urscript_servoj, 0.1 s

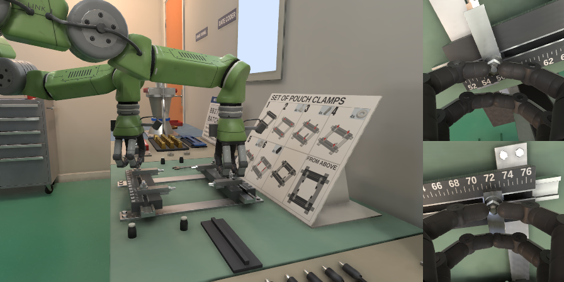R joints -13 18 52 16 32 -103 143, 598 -81 59, 0 0 -100, -13 -99 0, 7, tips 18 -11 130, 18 12 131, -18 5 130, -18 -7 130. L joints -22 -43 71 70 139 121 -132, 369 84 57, 1 0 -100, -38 -92 0, 7, tips 19 12 130, 18 -12 130, -18 -6 129, -18 6 129. Torso joints 770. Base. Camera 323 -712 273, 33 93 -18, 94 -33 1
servoj([-0.2266, 0.3159, 0.9006, 0.2810, 0.5566, -1.7983, 2.4912]) # right
rq_move(240) # right
set_thumb([0.018, -0.011, 0.130]) # right
set_index([0.018, 0.012, 0.131]) # right
set_middle([-0.018, 0.005, 0.130]) # right
set_ring([-0.018, -0.007, 0.130]) # right
servoj([-0.3826, -0.7542, 1.2428, 1.2250, 2.4179, 2.1053, -2.3031]) # left
rq_move(240) # left
set_thumb([0.019, 0.012, 0.130]) # left
set_index([0.018, -0.012, 0.130]) # left
set_middle([-0.018, -0.006, 0.129]) # left
set_ring([-0.018, 0.006, 0.129]) # left
set_torso([0.770])
set_base([0.000, 0.000, 0.0000])

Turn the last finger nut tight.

servoj([-0.2395, 0.3426, 0.8767, 0.2753, 0.5560, -1.7982, 2.9142]) # right
rq_move(255) # right
set_thumb([0.018, -0.005, 0.126]) # right
set_index([0.018, 0.001, 0.125]) # right
set_middle([-0.018, -0.005, 0.124]) # right
set_ring([-0.018, 0.003, 0.124]) # right
servoj([-0.3568, -0.7772, 1.3012, 1.1731, 2.4346, 2.0810, -2.7159]) # left
rq_move(255) # left
set_thumb([0.019, 0.005, 0.126]) # left
set_index([0.018, -0.001, 0.125]) # left
set_middle([-0.018, 0.003, 0.124]) # left
set_ring([-0.018, -0.002, 0.124]) # left
set_torso([0.768])
set_base([0.000, 0.000, 0.0001])
